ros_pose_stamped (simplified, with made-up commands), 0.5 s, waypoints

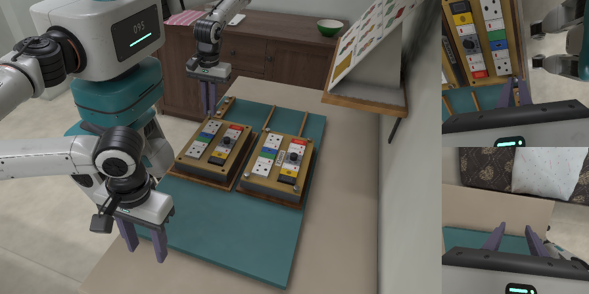R 409 -427 100, 0 0 -100, -100 -3 0, 56. L 308 91 96, 0 0 -100, -100 -3 0, 14. Base. Camera 683 -689 658, -30 71 -64, 92 39 0
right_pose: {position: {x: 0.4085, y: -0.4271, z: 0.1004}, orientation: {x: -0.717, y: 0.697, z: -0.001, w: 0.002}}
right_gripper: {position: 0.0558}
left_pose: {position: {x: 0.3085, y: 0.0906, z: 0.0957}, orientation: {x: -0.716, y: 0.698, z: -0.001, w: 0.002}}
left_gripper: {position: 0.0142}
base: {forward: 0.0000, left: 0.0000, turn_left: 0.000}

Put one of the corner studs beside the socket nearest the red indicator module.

left_pose: {position: {x: 0.3080, y: 0.0905, z: 0.0878}, orientation: {x: -0.716, y: 0.698, z: -0.001, w: 0.002}}
left_gripper: {position: 0.0000}
base: {forward: 0.0000, left: 0.0001, turn_left: 0.000}
